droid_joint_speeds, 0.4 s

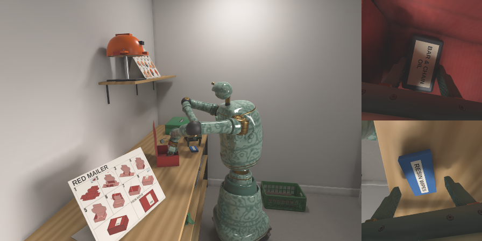R joints 121 22 -120 133 -119 98 -19, 352 -155 50, 3 -34 -94, 100 9 0, 84. L joints 108 17 -113 94 -130 76 63, 579 58 20, 35 0 -94, 2 -100 1, 57. Torso joints 225. Base. Camera 562 1564 668, -6 -97 -23, -100 7 -3

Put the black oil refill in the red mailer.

[-0.03, 0.00, -0.03, -0.01, -0.04, -0.02, 0.01, 0.27, 0.00, 0.01, 0.00, 0.00, 0.00, -0.01, 0.00, 0.57, 0.000, 0.000, 0.000, 0.000]
